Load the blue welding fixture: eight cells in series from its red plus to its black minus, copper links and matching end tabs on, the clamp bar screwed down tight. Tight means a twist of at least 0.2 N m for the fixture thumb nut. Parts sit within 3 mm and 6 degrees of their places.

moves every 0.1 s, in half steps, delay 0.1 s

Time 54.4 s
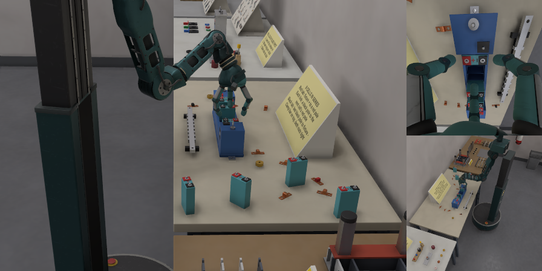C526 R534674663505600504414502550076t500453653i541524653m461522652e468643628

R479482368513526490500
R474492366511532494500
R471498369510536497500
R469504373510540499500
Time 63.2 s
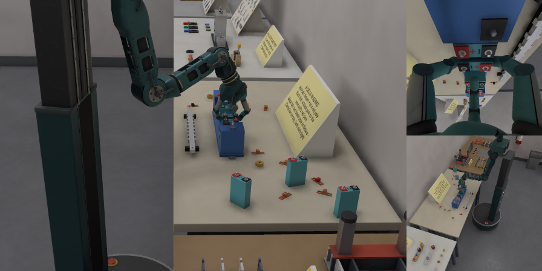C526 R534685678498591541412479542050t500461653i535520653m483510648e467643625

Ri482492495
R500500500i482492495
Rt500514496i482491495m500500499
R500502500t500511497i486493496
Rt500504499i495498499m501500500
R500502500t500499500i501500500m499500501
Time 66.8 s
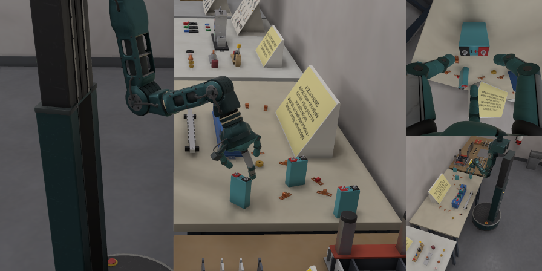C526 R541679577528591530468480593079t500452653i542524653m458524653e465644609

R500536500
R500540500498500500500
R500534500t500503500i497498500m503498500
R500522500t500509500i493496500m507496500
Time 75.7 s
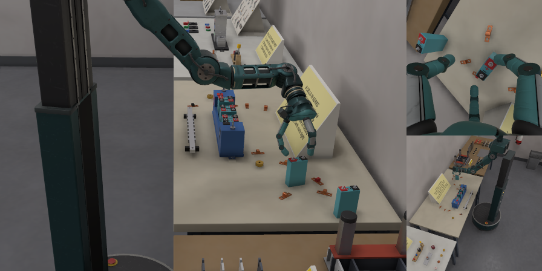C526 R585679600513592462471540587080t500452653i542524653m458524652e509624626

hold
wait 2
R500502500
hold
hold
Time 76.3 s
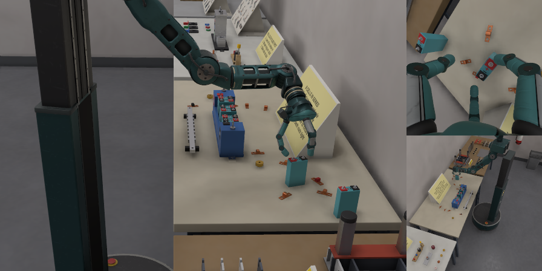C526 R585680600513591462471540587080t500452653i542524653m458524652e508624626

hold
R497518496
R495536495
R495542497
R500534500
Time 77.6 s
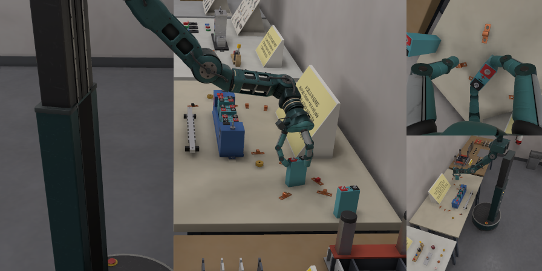C526 R585688600513591462471540587061t500465653i535520653m464521653e510623626

Rt500502499i494497498m506497498
Rt500506497i486492495m515492495
Rt500512494i477487490m524486491
Rt500514494i475485489m526485490
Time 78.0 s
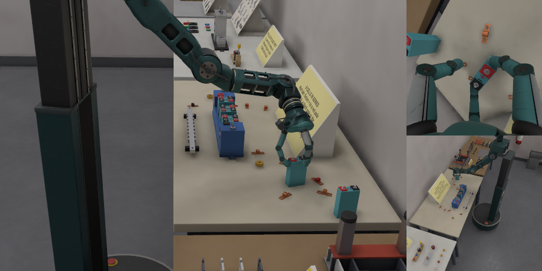C526 R585689600513591462471540587055t500472650i534520653m465520652e510623626

hold
Rt500503499
Ri476486490
Rt500499501
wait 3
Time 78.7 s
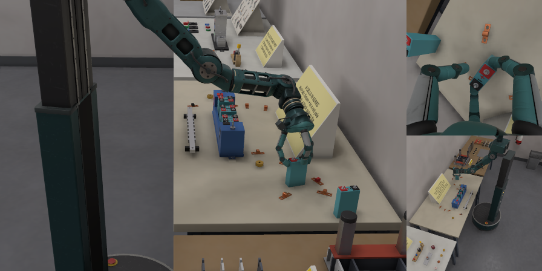C526 R585689600513591462471541587049t500480647i533519652m465520652e510623626

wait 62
R500482500498498500500
R500468500500500498500
R499464506509514493500
R498470512518532487500
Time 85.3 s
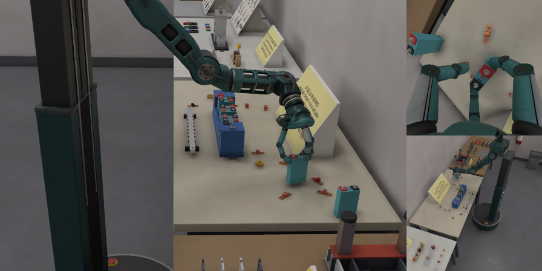C526 R585684600514592463474539588049t500480647i533519652m465520652e509624626

R501480518529554480500
R502492524535568475500
R500500528537578474500
R497504533537582474500
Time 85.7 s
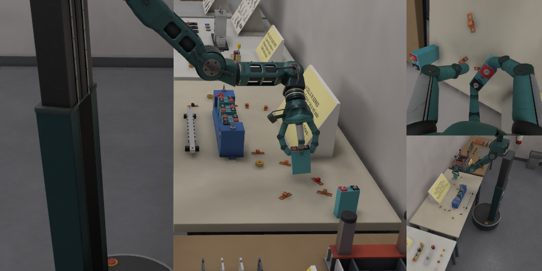C526 R585682605516596478523518596049t500480647i533519652m465520652e515619625

R497506533533584475500
R495508533531586477500
R495508535529586480500
R495508537528588482500
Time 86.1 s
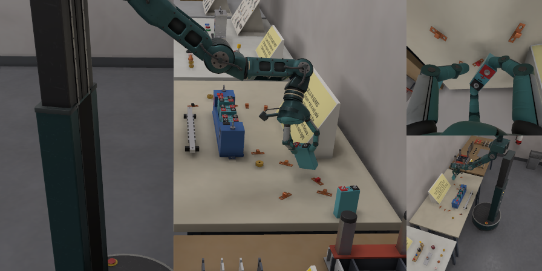C526 R584684613523597488575490565049t500480647i533519652m465520652e520613624

R496506539526588486500
R494504539525588488500
R492500542523588491500
R490498544523590493500
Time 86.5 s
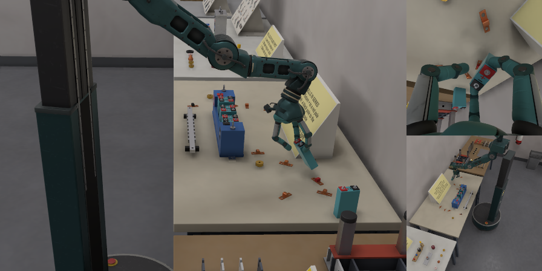C526 R583686622524596489597476504049t500480647i533519652m465520652e522611623

R487494546524590497500
R483488551524590500500
R474476558527588506500
R465466568530586510500
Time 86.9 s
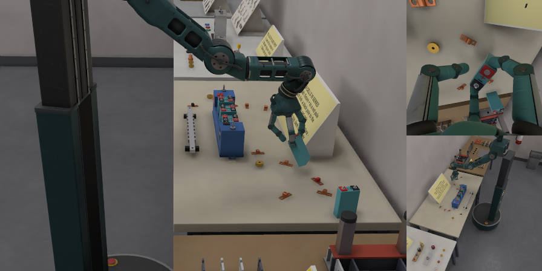C526 R579683633516598492578482440049t500480647i533519652m465520652e518616621

R453452578530576512500
R442440587530564512500
R432432591528548510500
R427430594525538508500
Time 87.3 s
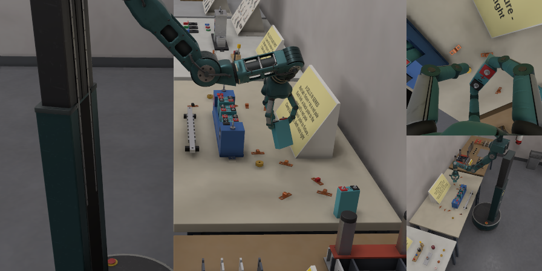C526 R567672651506600507543503410049t500480647i533519652m465520652e506627623

R425430592523530505500
R420434591523526505500
R414444589525524508500
R408456588528524512500
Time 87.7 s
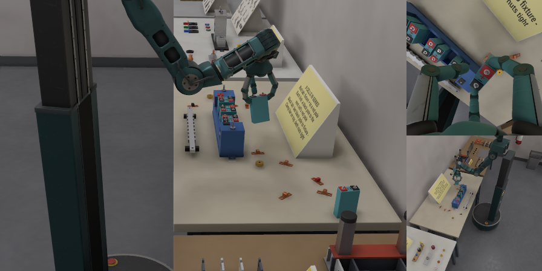C526 R550658670505597523523521405049t500480647i533519652m465520652e494634626

R413478580527524516500
R421498568525522519500
R448518544518514514500
R473528522509506509500
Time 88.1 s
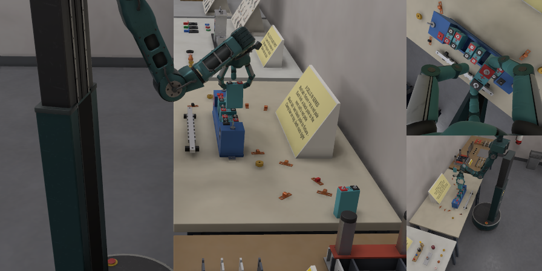C526 R534657685499592538506538408049t500480647i533519652m465520652e481640626

R491522507505502503500
hold
hold
hold
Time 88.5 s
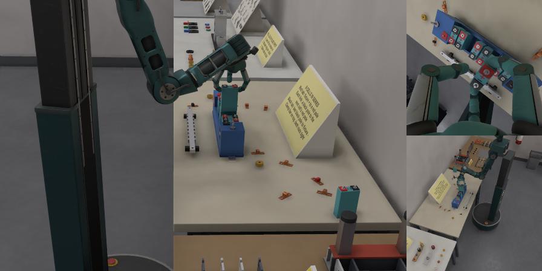C526 R533660686497592540504540409049t500480647i533519652m465520652e478641625

hold
hold
hold
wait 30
R502500500498502500500
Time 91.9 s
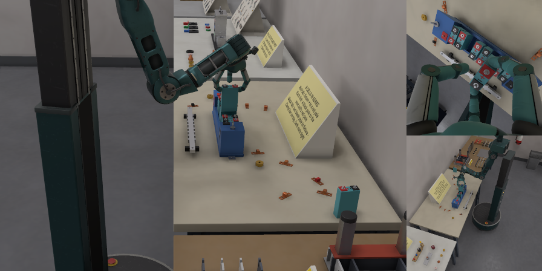C526 R533660686498592540504540409049t500480647i533519652m465520652e479641625

R502506502496502503500
R502522502
R500538500
R500554498
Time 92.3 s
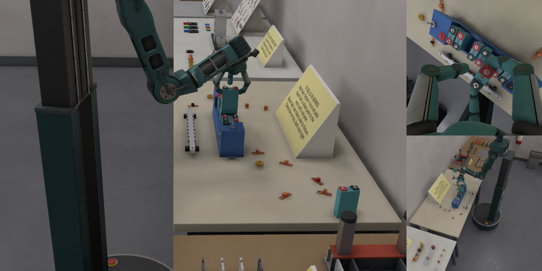C526 R533666686497592539503539408049t500480647i533519652m465520652e478641625

R500558498
R498554498
R498548498
R500548500
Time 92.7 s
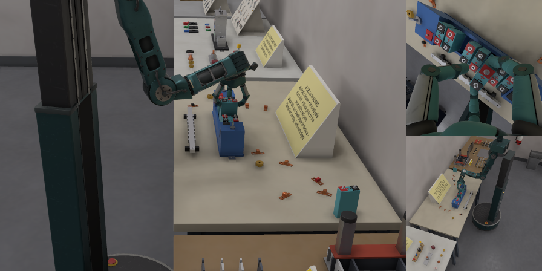C526 R533677686497592539503539408049t500480647i533519652m465520652e475642624

R500552498
R500542498
R500528498
hold
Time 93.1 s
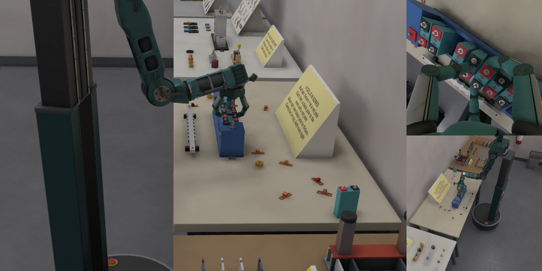C526 R533685686497592539503539408049t500480647i533519652m465520652e474642624

R498502500
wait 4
R500498500
hold
hold
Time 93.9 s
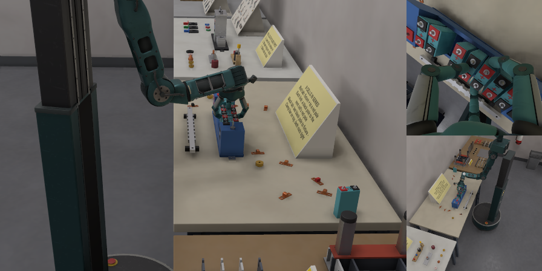C526 R533686686497592539503539408049t500480647i533519652m465520652e474642624

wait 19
Rt500499500i478487491m524486491
Rt500490503i488493496m514492496
Rt500479505i500500499m502499500
Rt500477505i505503500m496502500
Ri505503500
R500496498i505503501m496502500
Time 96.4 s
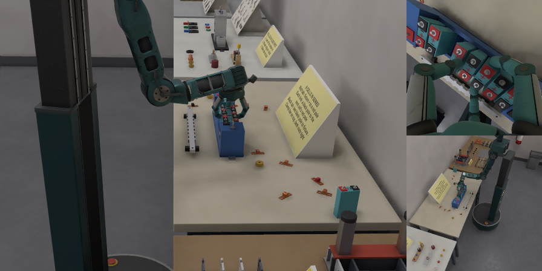C526 R533685686497592539503539408067t500460652i536521652m463521653e474642624

R500480498i502501500m498501500
R500462498
R507450493498500498500m501500500
R515448482496502499500t500497500i502501500m498501500
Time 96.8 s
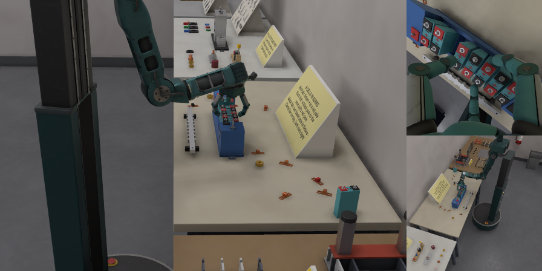C526 R533680686497592539503539408073t500456652i539523652m461523652e475642624

R534444455488504500500t500496500i503502500
R554444429482506499500
R568448409475510498500
R574452400473514498500
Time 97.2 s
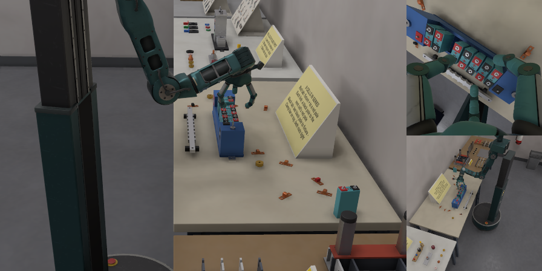C526 R542669675500595530501530405079t500452652i541524652m459524652e483639623

R576456398473518498500
R574458396475520498500
R574458396475522498500
R573458394476522500500
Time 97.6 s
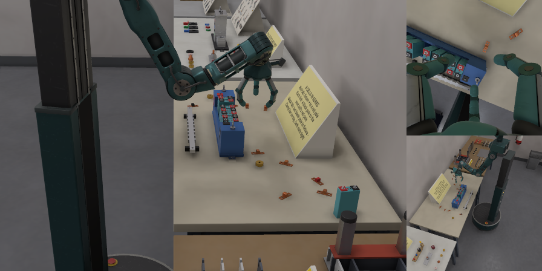C526 R558660652504599512488512402079t500452652i542524652m459524652e496633620

R573460394478524499500
R571460394478526499500
R569458395480528499500
R569456395482528499500
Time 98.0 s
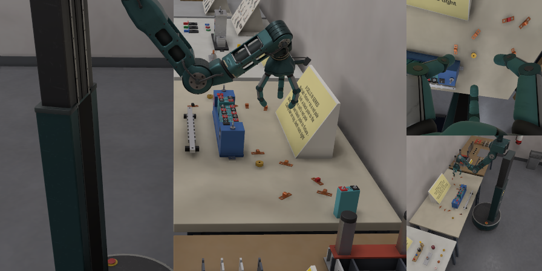C526 R573651630505600495470497405079t500452652i542524652m459524652e509625615

R567458393481526497500
R567456393481526497500
R565454393483526494500
R565454393483526492500
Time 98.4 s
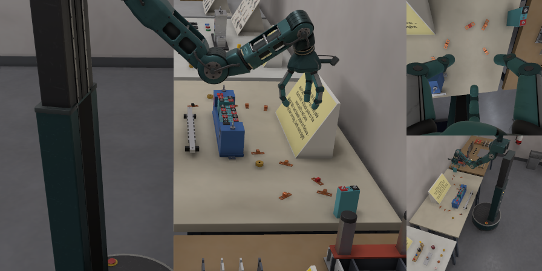C526 R589641604504598481450485415079t500452652i542524652m459524652e520613607

R563454394483526492500
R561452394483524492500
R561452392480522489500
R559452392480522487500
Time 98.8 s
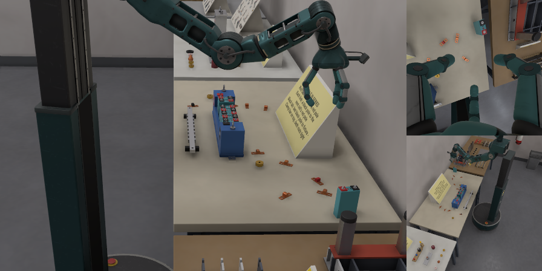C526 R602631580504595468434478428079t500452652i542524652m459524652e529598599

R554454399482518486500
R547458410482514486500
R535468434486510486500
R522478458490506489500
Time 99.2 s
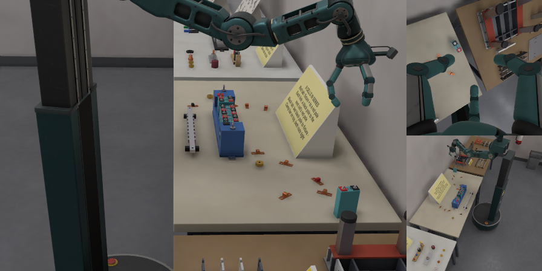C526 R611623563506590457425475438079t500452652i542524652m459524652e533584593

R513488480
hold
R502502500498500498500
R500502502
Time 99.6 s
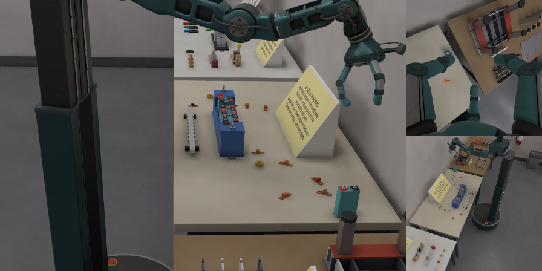C526 R613620558509588454423476440079t500452652i542524652m459524652e533582592

hold
hold
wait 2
R500502500
R500508500e500506498
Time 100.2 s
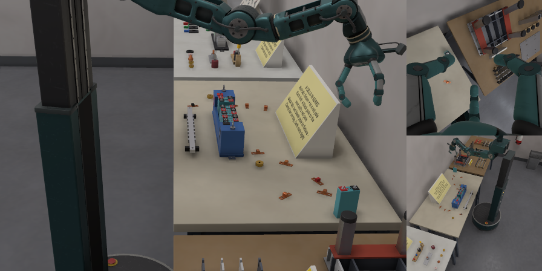C526 R613621559509588454423476440079t500452652i542524652m459524652e533583593

R500520500e500516498
R500530500e500528500
R500538500e500536500
R500544500e500540500
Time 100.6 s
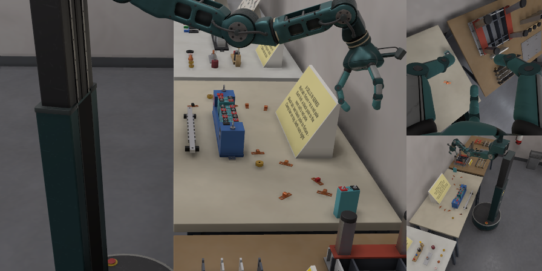C526 R613626559509588454423476440079t500452652i542524652m459524652e533588593

R500542500e500538500
R500536500e500534500
R500530500e502532500
R500534500e502534500
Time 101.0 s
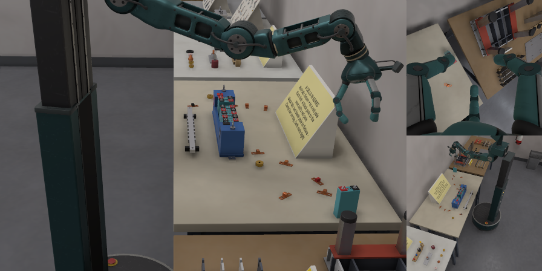C526 R613634559509588454423476440079t500452652i542524652m459524652e533596593

R500538500e500536500
R500534500e500534500
R500530500e502532500
R500532500e502534500
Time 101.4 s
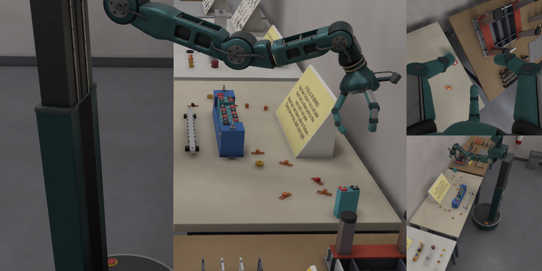C526 R613641559509588454423476440079t500452652i542524652m459524652e533603593

R500536500e502536500
R500538500e500538500
R500538500e500538500
R500538500e500538500
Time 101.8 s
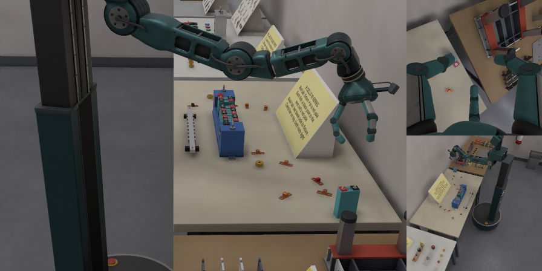C526 R613650559509588454423476440079t500452652i542524652m459524652e533611593

R500538500e500538500
R498538500e502538498
R498534500e500536500
R500532500e500532500
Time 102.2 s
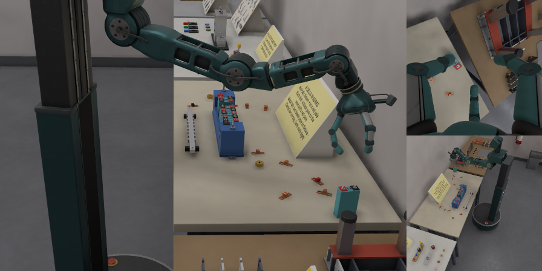C526 R613658559509588454423476440079t500452652i542524652m459524652e533619593

R500532500e502530500
R500528500e502530500
R500532500e502534500
R500536500e502536500
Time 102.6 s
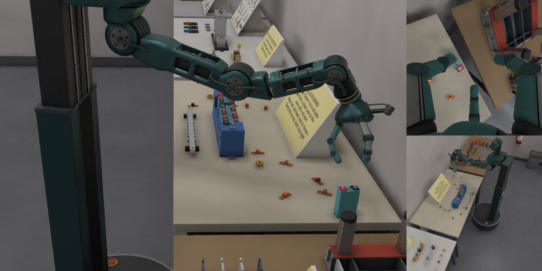C526 R613663559509588454423476440079t500452652i542524652m459524652e533626593

R500538500e500536500
R500536500e500534500
R500532500e502532500
R500532500e502534500
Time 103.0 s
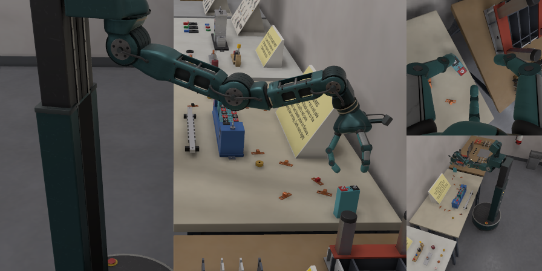C526 R613672559509588454423476440079t500452652i542524652m459524652e533633593

R500534500e502536500
R500530500e502534500
R500522500e502528500
Re502516500
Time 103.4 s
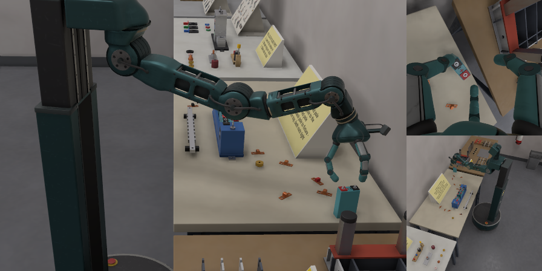C526 R613678559509588454423476440079t500452652i542524652m459524652e533640593

hold
R500500500
hold
hold
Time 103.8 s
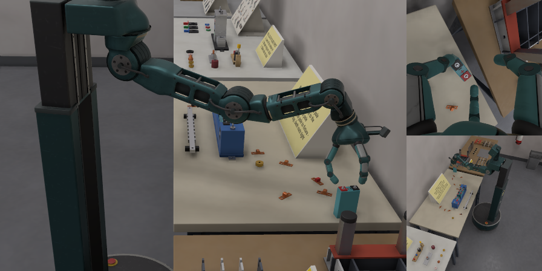C526 R613678559509588454423476440079t500452652i542524652m459524652e533640593

R500506500
R500522500
R500540500
R502546500502498502500
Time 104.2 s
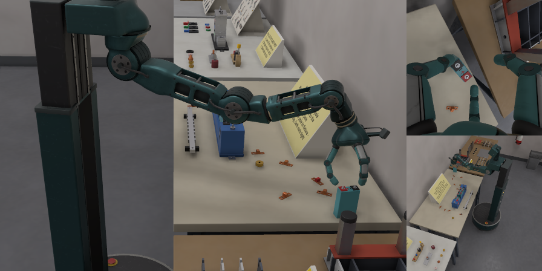C526 R613681559509588454423476440079t500452652i542524652m459524652e533642593

R502540500t500503500i498499500m502499500
R500524498500500500500t500508500i493496500m507496500
Rt500512500i490494500m510494500
Rt500511500i490494500m509495500
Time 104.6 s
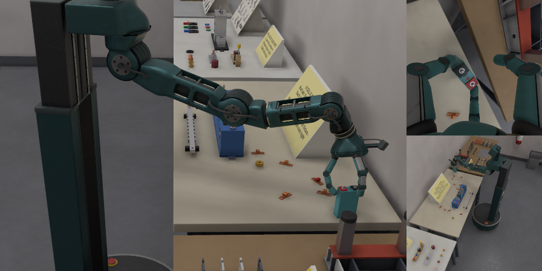C526 R613688558509588454424476440071t500457653i539522652m462522653e532643593

R500500500t500506499i492496499m508495498
Rt500516495i482489493m522488492
Rt500527489i472484485m534480483
Rt500528489i474485486m535480482
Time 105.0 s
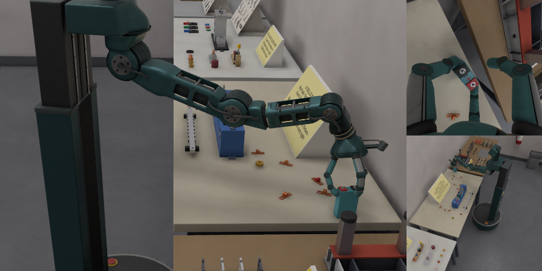C526 R613688558509588454424476440054t500460652i523514649m465520652e532643593

Rt500531488i482490491m537479481
Rt500528490i497498501m535480484
Rt500525492i505503506m531482487
Rt500521494i510506508m527485490
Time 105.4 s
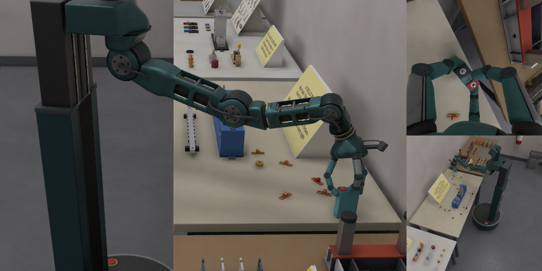C526 R613689558509588454424476440038t500462652i503502640m466520652e532643593

Rt500518495i511506506m523487492
Rt500514497i511506505m519490495
R500494500t500514497i509505503m517490495
R500486500i505503502m518490495e500488500
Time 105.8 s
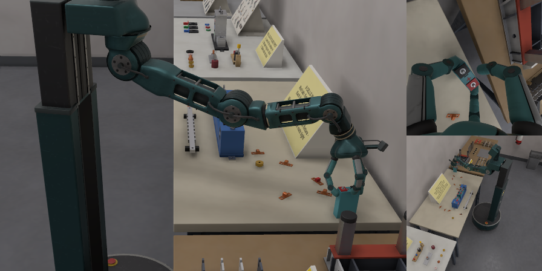C526 R613688558509588454424476440049t500461653i517510648m465520652e532643593

R500476500t500516496i500500499m520489494e500478500
R500466500t500518495i497498498m522488493e500468500
R498458502i496497498m523487492e500464500
R498448502t500519495e500458500
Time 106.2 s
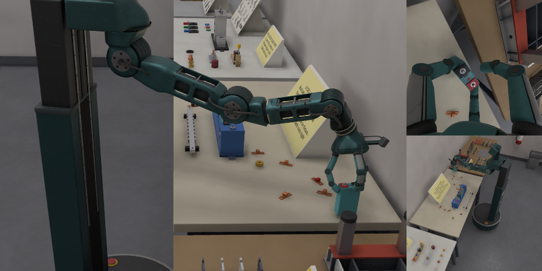C526 R613683558509588454424476440049t500461653i517510647m465520652e532637593

R498446502t500518495e500456500
R500452500m523488493e500456500
R500458500t500517495i502501501m522488493e500458500
R500460500t500516495m521489493e500460500
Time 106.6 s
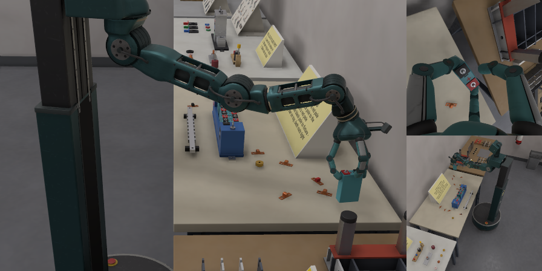C526 R613673558509588454424476440047t500461653i515508646m465520652e532628593

R500460500t500516496m521489494e500462500
R498464500t500515496i502501501m520489494e500466500
R498464500m520490494e498464500
R498460500e500460500
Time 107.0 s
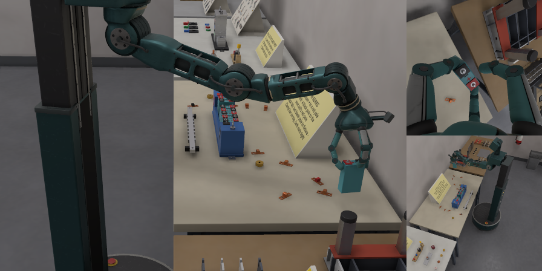C526 R613665558509588454424476440049t500461653i517510647m465520653e532621593

R500456502e500458500
R500458502m520490494e500460500
R500462500m521490494e500462500
R498462500m521490494e500464500
